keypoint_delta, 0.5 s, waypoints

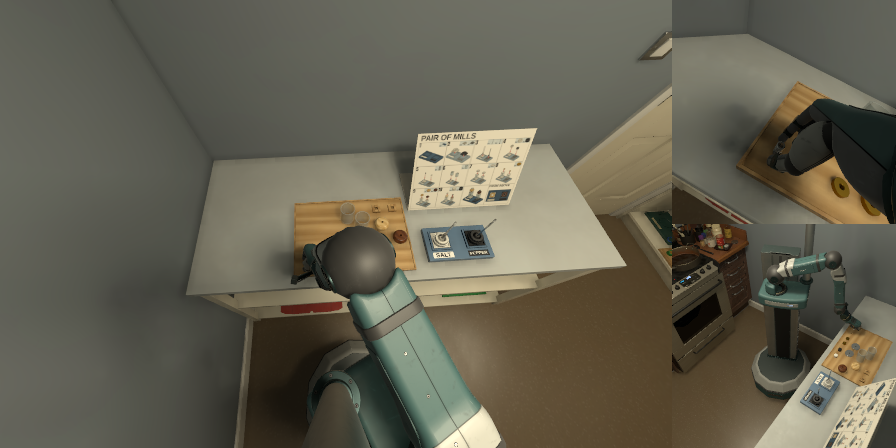R -111 858 301, -34 94 -3, -9 0 100, 13, tips 15 27 125, 15 66 125, 7 44 74. Base. Head 62 62. Camera 885, 0 88 47, 100 0 0

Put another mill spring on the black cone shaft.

R501499500499501512502501486t500510500i501491500m500500500 B500500500
